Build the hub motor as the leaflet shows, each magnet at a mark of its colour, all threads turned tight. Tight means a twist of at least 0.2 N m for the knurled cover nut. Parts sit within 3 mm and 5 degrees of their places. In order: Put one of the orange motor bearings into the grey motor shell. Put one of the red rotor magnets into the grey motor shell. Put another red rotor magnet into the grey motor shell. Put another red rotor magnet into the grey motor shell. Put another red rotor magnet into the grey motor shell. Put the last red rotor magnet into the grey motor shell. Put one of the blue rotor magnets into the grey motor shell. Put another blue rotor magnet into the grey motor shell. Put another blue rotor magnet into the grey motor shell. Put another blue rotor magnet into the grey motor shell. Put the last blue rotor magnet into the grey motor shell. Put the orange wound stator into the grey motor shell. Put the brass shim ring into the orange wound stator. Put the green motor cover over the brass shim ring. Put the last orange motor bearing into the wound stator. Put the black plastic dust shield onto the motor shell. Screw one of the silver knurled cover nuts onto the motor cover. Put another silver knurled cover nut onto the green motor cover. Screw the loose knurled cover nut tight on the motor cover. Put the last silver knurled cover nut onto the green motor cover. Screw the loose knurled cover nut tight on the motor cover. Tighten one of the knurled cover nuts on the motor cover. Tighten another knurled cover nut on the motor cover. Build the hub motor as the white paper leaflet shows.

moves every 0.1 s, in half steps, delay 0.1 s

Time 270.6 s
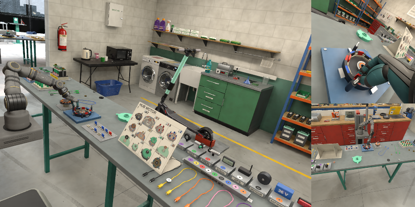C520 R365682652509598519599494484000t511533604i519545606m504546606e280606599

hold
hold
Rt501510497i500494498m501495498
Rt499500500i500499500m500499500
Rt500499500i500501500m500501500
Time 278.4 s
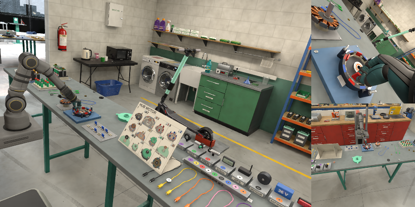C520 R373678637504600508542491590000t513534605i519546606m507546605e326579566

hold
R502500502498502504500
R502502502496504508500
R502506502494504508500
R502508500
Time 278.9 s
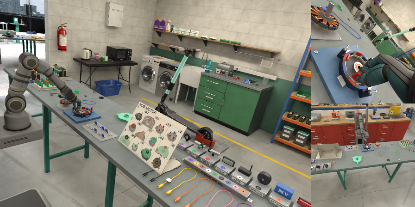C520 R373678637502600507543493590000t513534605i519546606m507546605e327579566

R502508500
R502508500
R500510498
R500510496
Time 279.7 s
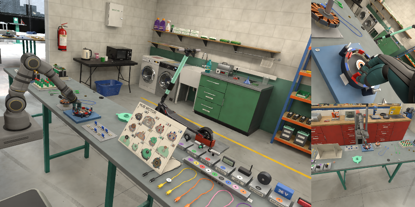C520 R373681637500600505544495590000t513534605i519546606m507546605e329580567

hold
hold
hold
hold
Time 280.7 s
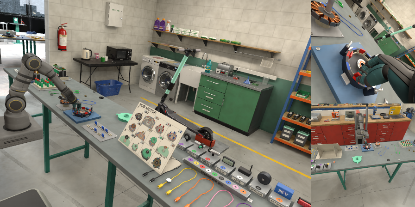C520 R373682637500600505544495590001t513533605i520547606m507546606e329581568

Rt500499500i499502500m500502500
Rt500498500i499502500m500502500
Rt500496500i499504500m500503499
Rt500493500i500504500m500505499
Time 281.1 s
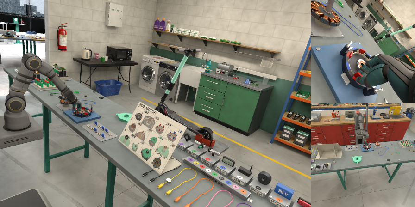C520 R373682637500600505544495590005t513532604i519550606m507549606e329581568

Rt500492500i501503500m499503500
hold
Rt500499500m499500500
R502482500
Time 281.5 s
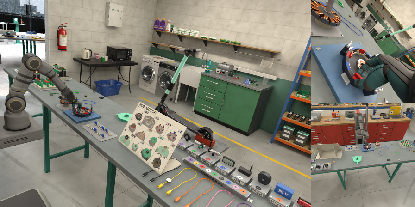C520 R373682637500600505544496590015t513525604i520553606m506553605e329581568

R502458500t500502500m499500500
R514434493500502500500
R535420484498506500500
R568432465498514502500i500499500
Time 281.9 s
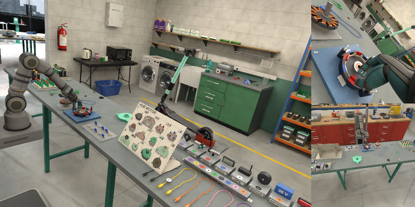C520 R374675637501600505544495590014t513526604i520553606m505553605e325579565

R599454451496520502500
R623478438494526502500
R636492433494528502500
R642500431494530500500
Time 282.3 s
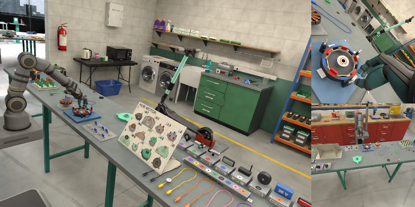C520 R390669629500600503554498584013t513526604i520552606m505553605e326579565

R642504431496530500500
R629524437496526500500
R609548448496522500500
R576574462
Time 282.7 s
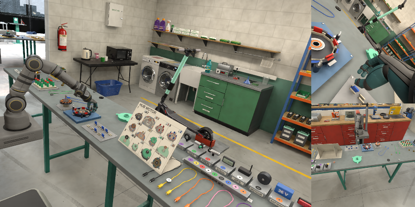C520 R410671619500600501565500576013t513526604i520552606m505553605e336583568

R545590476498510500500
R521588489
R508574494e544528502
R504550498
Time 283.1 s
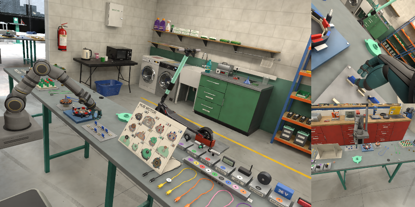C520 R416684617499600500568501573013t513526604i520552606m505553605e345588569

hold
hold
R500504500
hold
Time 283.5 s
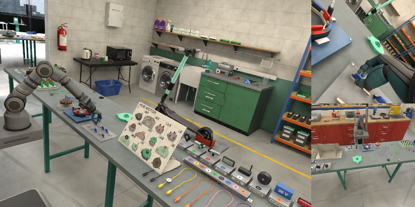C520 R416688616500600500569500573013t513526604i520552606m505553605e347590569

hold
Ri500498500m500499500
Rt500504500i500494500m500495500
Ri500494500m500495500
Rt500504500i500493499m500495500
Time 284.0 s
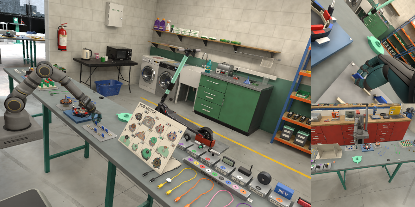C520 R416688616500600500569500573009t513528604i520549606m505550605e347590569

Rt500504500i500494499m500495500
Ri500498500m500495500
Rt500502499i500498499m500499499
Rt501510496i498494497m500497497
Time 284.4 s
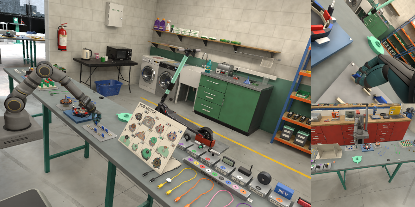C520 R416688616500600500569500573003t513530605i520545606m505545606e347590569

Rt502518493i498491496m499493496
Rt502520492i497490496m499492496
Rm499492496
R500498500i497489495m500491495
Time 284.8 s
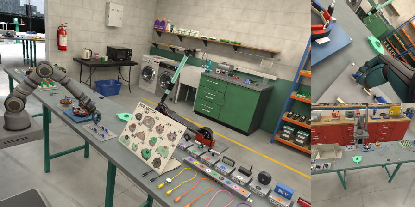C520 R416688616500600500569500573000t513532604i520544606m505545605e347590569

R500494500
R500476500
R500448500
R498418504500504500500
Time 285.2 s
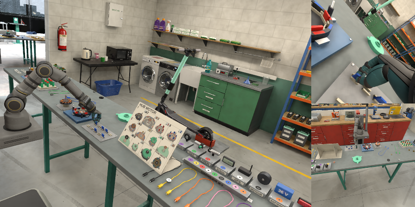C520 R416687616500600500569500573000t513532604i520544605m507545605e345589570

R491394510500510500500
R479400527500526500500
R463422548500544500500
R450448570500560500500
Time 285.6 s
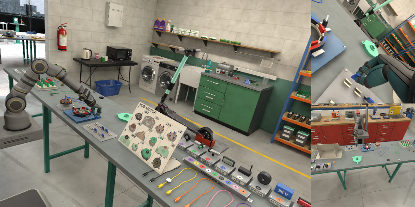C520 R414673618500600500573500568000t513532604i520544605m507545605e335584572

R444470585502572500500e408504579
R437482593502578498500e401520597
R433490601502586496500e392544615
R428492606500592494500
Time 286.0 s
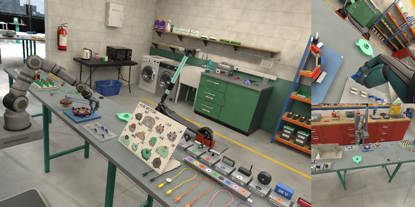C520 R405668630498600500592502539000t513532604i520544605m507545605e321585585

R431506603500588494500t503519492i497490496
R437524591500578492500
R455546566500556494500
R474560539502534496500
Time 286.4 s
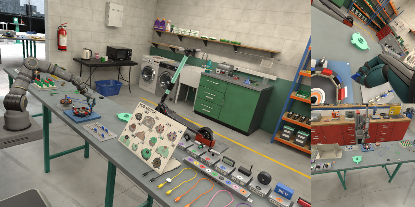C520 R396670645501600500600499496000t513532604i520544605m507545605e308598602

R489552517
R498536504
R500516500
hold
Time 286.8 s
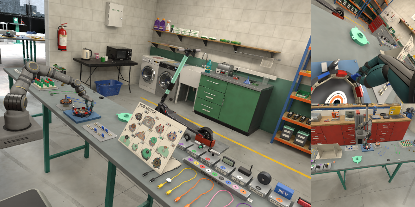C520 R393677648502600500599498485000t513532604i520544606m507545605e307603606

hold
hold
R502500500500504502500
R502500498502510504500
R504502498502516506500
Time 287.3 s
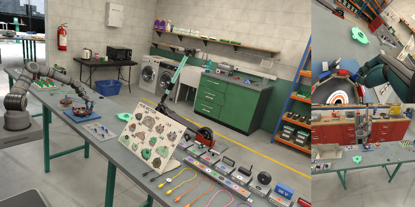C520 R393678648502600500599498484000t513532604i520544606m507545605e307603606

R504506498
R502508498
R502508498
R502508498
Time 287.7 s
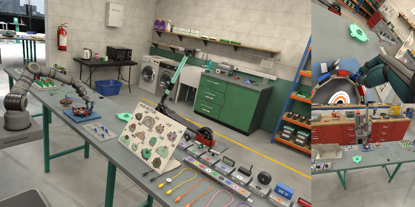C520 R393678648499600501598501478000t513532604i520544606m507545605e308604607

R504510498t504519492
R504512498
R504512498
R504512500
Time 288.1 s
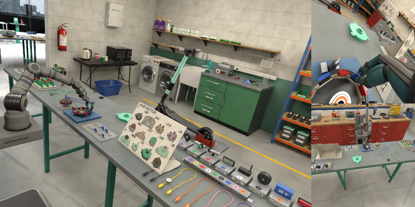C520 R394680648499600501598501478000t514532604i520544606m507545605e309605607

R502512500
R502510500
hold
R500504498
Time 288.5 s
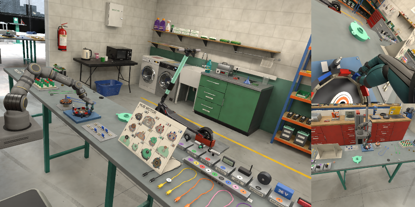C520 R394682648499600501598501478000t514532604i520544606m507545605e309606608

hold
hold
hold
hold
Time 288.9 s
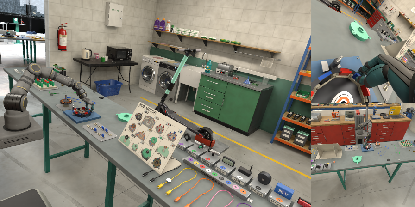C520 R394682648499600501598501478000t514532604i520544606m507545605e309606608

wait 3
R500500500t502512496i499494498m498494498
Rt500502500i500499500m500499500
Rt500499500i500501500m500501500
Rt500499500i499502500
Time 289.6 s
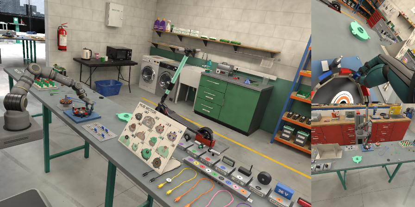C520 R394682648499600501598501478003t513530605i521545606m507546605e309606608

Rt500499499m500502499
Rt500498500i500503500m501503500
Rt500495500i500508500m500506500
Rt500496500i500509499m499505500
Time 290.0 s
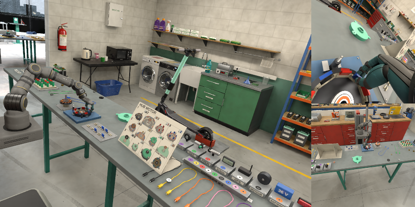C520 R393682648499600501598501478008t513528605i520548605m508549605e309606608

Rt500499500i500508499m498503500
Ri500503500
R502490498i500499500
R502468498
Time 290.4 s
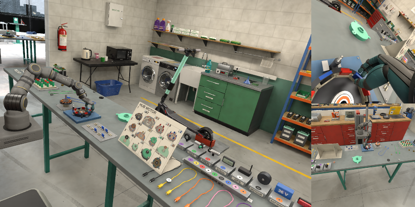C520 R393682648499600501598501478014t513526605i520554605m506552605e309606608

R506442492500496500500i500498500
R519424475500486500500
R539424450500470500500
R564446421500452502500t499500500
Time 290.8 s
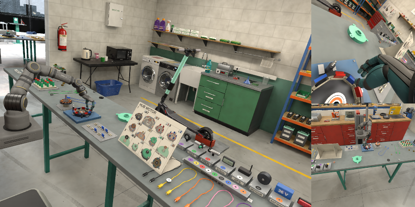C520 R395673646499600501599501483013t513526605i520552605m506552605e309600604

R583470398500438502500
R594490383500428502500
R598496377500424500500
R601496375500422498500e613452376
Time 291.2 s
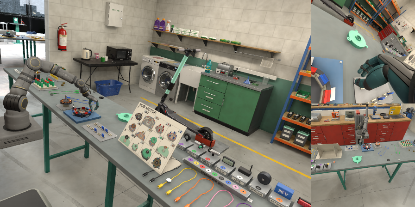C520 R408670630497600500598503517013t512526604i520552605m506552605e322588590

R601494375500422496500e610474382
R603494373500422496500e606494389
R598506377502424494500e603512401
R588528392502432496500e600528417
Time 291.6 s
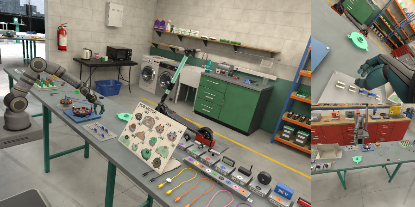C520 R423670612498600499584503554013t512526604i520552605m506552605e338586573

R571556414502446496500e593540437
R547580444502466496500e580544458
R526590467502482498500
R511582487
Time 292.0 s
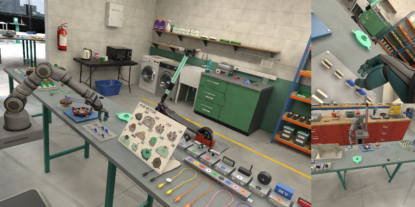C520 R432680601499600500570501572013t512526604i520552605m506552605e351592565

R504564494
hold
R500520498
hold
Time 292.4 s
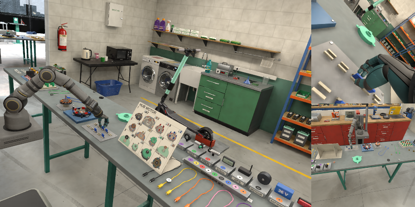C520 R432688601499600500569500573013t512526604i520552605m506552605e355595564

hold
hold
hold
Rt500505500i500497500m500496500
Ri500496500
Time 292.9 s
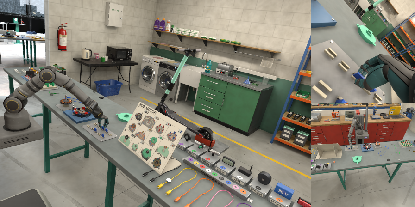C520 R432688600499600500569500573012t512527605i520552605m506552605e355595564

Rt500505500i500496500m500495500
Rt500505500i500496500m500495500
Rt500505500i500496500m500495500
Rt500500499i500495500m499500500
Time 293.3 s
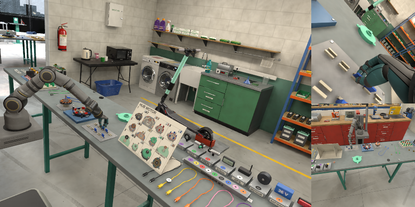C520 R432688600499600500569500573003t512532605i520547605m506547606e355595564

Rt500504499i500499500m499498499
Rt501512495i499496498m499494497
Rt502520492i498493496m499491495
Rt503521491i498491496m499490495
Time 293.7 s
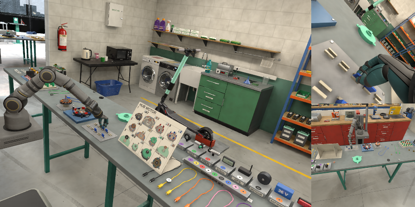C520 R432688600499600500569500573000t512533604i520546605m505546605e355595564

R500498500
R500496500
R500484500m500490495
R500462500t502519492
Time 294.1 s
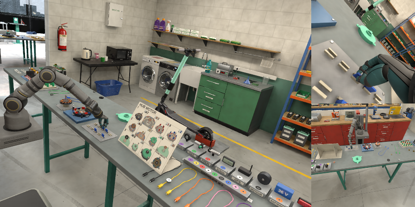C520 R432688600499600500569500573000t512534604i520546605m504546605e355595564

R498434502
R496408506500498500500
R485398521500496500500
R465406548500494500500
